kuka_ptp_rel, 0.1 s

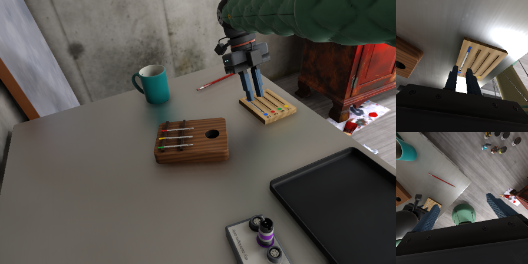R joints 109 33 -95 80 104 -97 48, 896 -165 1145, 0 0 -100, 0 -100 0, 110. L joints 103 26 -111 90 106 -96 13, 794 106 912, -26 27 -93, -72 -69 0, 20. Torso joints 590. Camera 744 758 1314, 25 -74 -62, -97 -24 -11

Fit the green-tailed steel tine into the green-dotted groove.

R: PTP_REL {A1 -0.01, A2 -0.03, A3 -0.01, A4 -0.05, A5 0.00, A6 0.00, A7 -0.03}
L: PTP_REL {A1 0.08, A2 0.44, A3 0.36, A4 -1.79, A5 1.76, A6 -1.20, A7 1.91}
L: GRIP(31.9)
